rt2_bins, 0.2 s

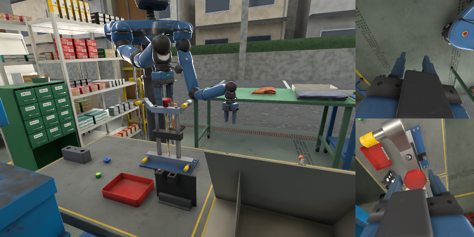R 741 -99 1050, 0 -1 -100, -66 75 0, 68. L 471 397 801, 3 2 -100, -89 -46 -3, 44. Base. Camera 1529 -276 1231, -91 27 -31, 29 95 -4

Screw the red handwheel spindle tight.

0 128 129 128 129 128 147 83 128 128 128 128 128 128 136 128 128 128
